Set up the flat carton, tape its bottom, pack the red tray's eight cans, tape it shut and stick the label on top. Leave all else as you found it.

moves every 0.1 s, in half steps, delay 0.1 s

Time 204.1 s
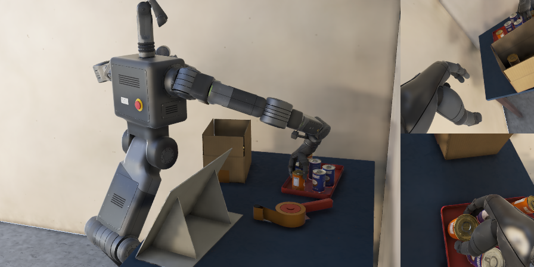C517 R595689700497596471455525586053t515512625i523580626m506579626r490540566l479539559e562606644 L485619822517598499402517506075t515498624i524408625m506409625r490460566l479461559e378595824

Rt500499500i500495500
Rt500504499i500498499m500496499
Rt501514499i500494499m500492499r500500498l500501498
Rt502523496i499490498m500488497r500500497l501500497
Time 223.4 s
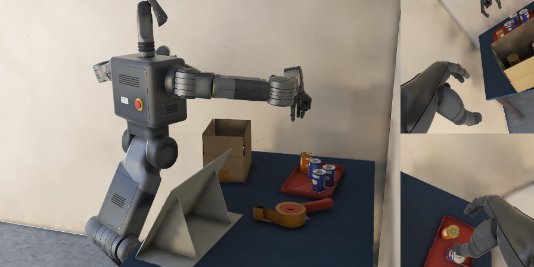C517 R603641752494600496557506582065t515507624i523587625m506587626r490540566l478539560e568591659 L485619823517598499402517506075t515498624i524408625m506409625r490460566l479461559e378595824

R540592503504516500500
R518614500502508500500
R504624500
R498604500
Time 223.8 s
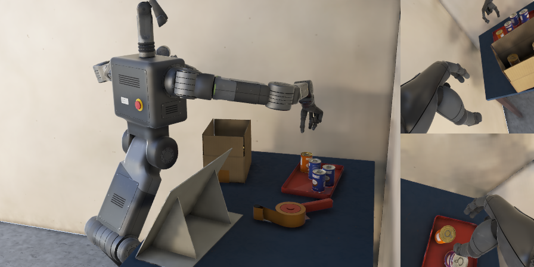C517 R614658753491600501567506574065t515507624i523587625m506587626r490540566l478539560e567597664 L485619823517598499402517506075t515498624i524408625m506409625r490460566l479461559e378595824

R498556500500500498500
hold
hold
hold
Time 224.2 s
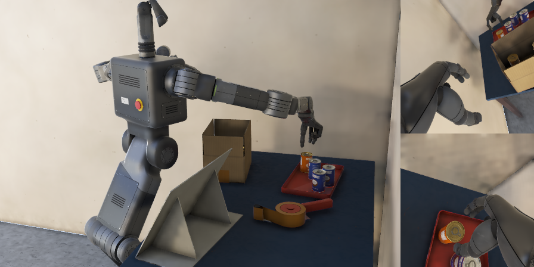C517 R614672753491600501568505574065t515507624i523587625m506587626r490540566l478539560e566604667 L485619823517598499402517506075t515498624i524408625m506409625r490460566l479461559e378595824

R500534498
R502570496
R498584496e489534525
R500562498
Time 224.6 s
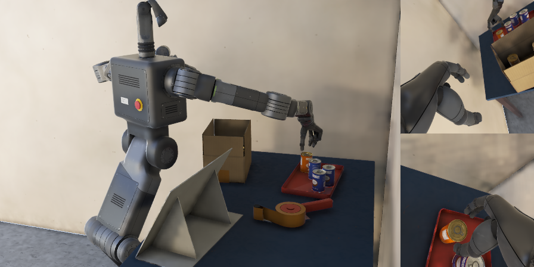C517 R614678753491600501567506574065t515507624i523587625m506587626r490540566l478539560e565607669 L485619823517598499402517506075t515498624i524408625m506409625r490460566l479461559e378595824

R498534500
hold
R498498498
hold
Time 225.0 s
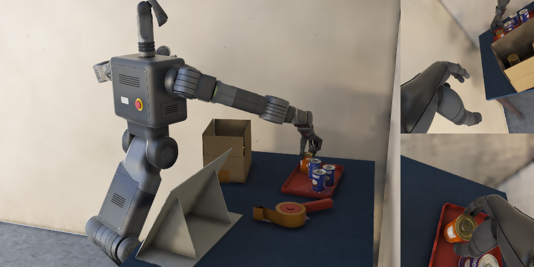C517 R614687753491600501567505574065t515507624i523587625m506587626r490540566l478539560e564610672 L485619823517598499402517506075t515498624i524408625m506409625r490460566l479461559e378595824

hold
Rt500505500i500495500m500495500
hold
Rt500505500i500495500m500495500
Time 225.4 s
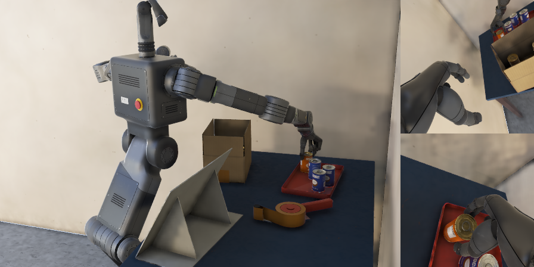C517 R614687753491600501567505574060t515509624i523584625m506584626r490540566l478539560e564610671 L485619823517598499402517506075t515498624i524408625m506409625r490460566l479461559e378595824

Rt500504500i500495500m500495500
Rt500504500i500495500m500494500
Rt500504500i500495500m500494500
Rt500499500i500499500m500498500
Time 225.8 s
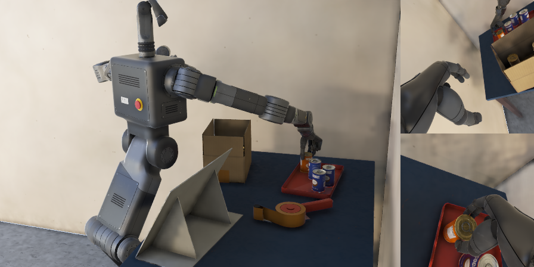C517 R614687753491600501567505574050t515514624i523578626m506578626r490540566l478539560e564610671 L485619823517598499402517506075t515498624i524408625m506409625r490460566l479461559e378595824

Rt500508499i500497499m500497498r500500499l501500499
Rt501518498i500493499m500493498r500500497l501500497
Rt501525495i499489498m500490497
R500470498t501523495m500489497r500500497l501500497
R500420498t501523495i499487498m500487497r500500497l501501497
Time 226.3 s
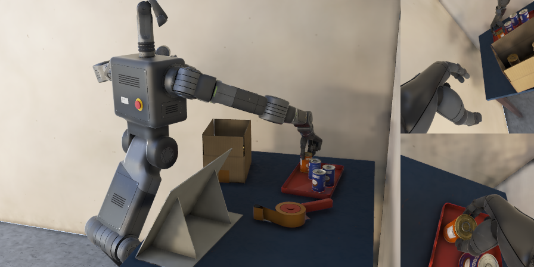C517 R614687753491600501567505574046t515516624i524577625m506577625r490540563l479539557e564610671 L485619823517598499402517506075t515498624i524408625m506409625r490460566l479461559e378595824

R502374500
R500354500r500500497l500500498
R498356498t502523495l500500498e515436476
R498356498r500501497l500500498e512436481
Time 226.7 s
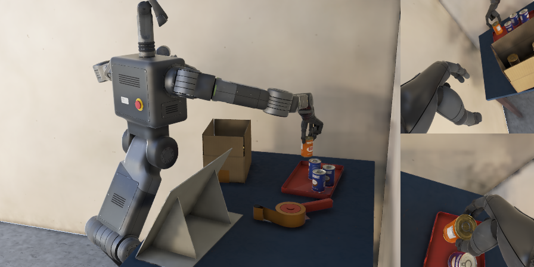C517 R614664753492600501568505574046t515516624i524577625m506576625r490540560l479539554e566602666 L485619822517598499402517506075t515498624i524408625m506409625r490460566l479461559e378595824

R496362500e509440489
R492364501e507444495
R480378502i498488498r500501499l500501499
R462398502500502500500
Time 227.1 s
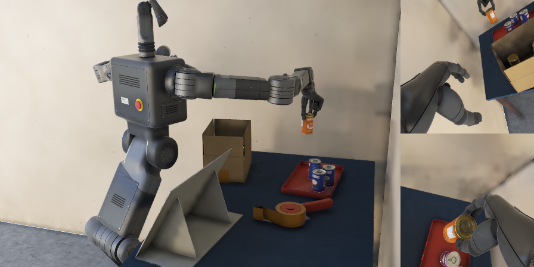C517 R613638753491600501568505574046t515516624i524577625m506576625r490541558l479540552e568590663 L485619823517598499402517506075t515498624i524408625m506409625r490460566l479461559e378595824

R435428507
R410452510r500501499l500501499
R390474512
R374488514
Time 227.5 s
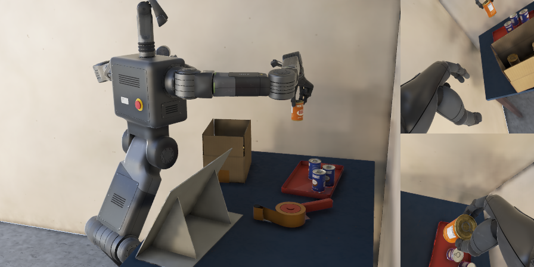C517 R600625754492600501568505573046t515516624i524577625m506576625r490542557l478541551e568584660 L485619823517598499402517506075t515498624i524408625m506409625r490460566l479461559e378595824

R367498515r499501499e500492498
R363502515
R363500515
R363500515
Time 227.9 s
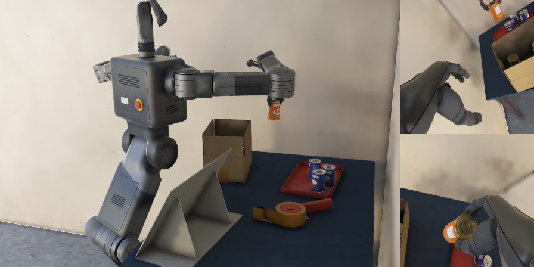C517 R574625758492600501568505573046t516516624i524577625m506576625r490543556l478542551e568583659 L485619823517598499402517506075t515498624i524408625m506409625r490460566l479461559e378595824

R363500515
R363502515
R365502515500502502500e497492576
R366502513
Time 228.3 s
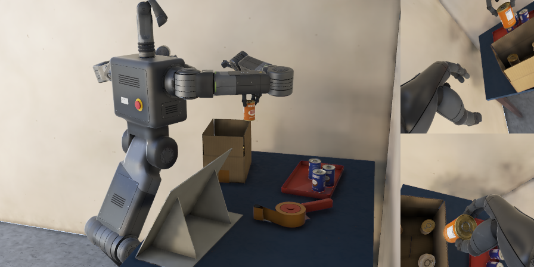C517 R546626761492600501568505573046t516516624i524577625m506576625r490543556l478542551e569584669 L485619823517598499402517506075t515498624i524408625m506409625r490460566l479461559e378595824

R370504513
R378512512
R404538509500500500500
R445576504e482542550
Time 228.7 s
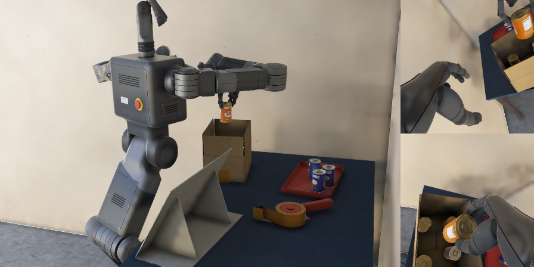C517 R521628764492600501569505572046t516516624i524577625m506576625r490543556l478542551e566583688 L485619823517598499402517506075t515498624i524408625m506409625r490460566l479461559e378595824

R476610499e488562521
R494626497e492570501
R494626497e488574499
R488620501e483572504
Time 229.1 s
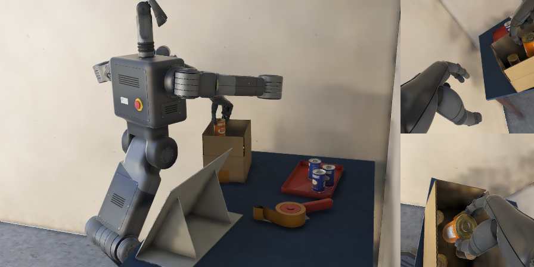C517 R516650765492600501569505572046t516516624i524577625m506576625r490543556l478542551e563594694 L485619823517598499402517506075t515498624i524408625m506409625r490460566l479461559e378595824

R484610502e481566506
R490598501e482556502
R498590498e484550496
R502582496e485544494
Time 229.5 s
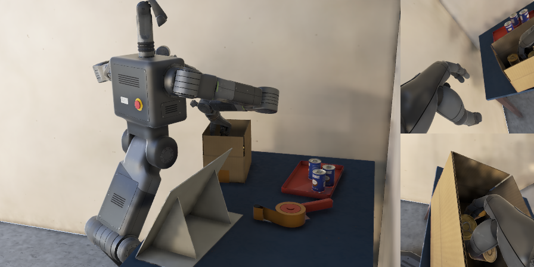C517 R514672765492600501569505572046t516516624i524577625m506576625r490543556l478542551e560607695 L484619823517598499402517506075t515498624i524408625m506409625r490460566l479461559e378595824

R500572496e486538496
R500556498
R500536498
R500512498
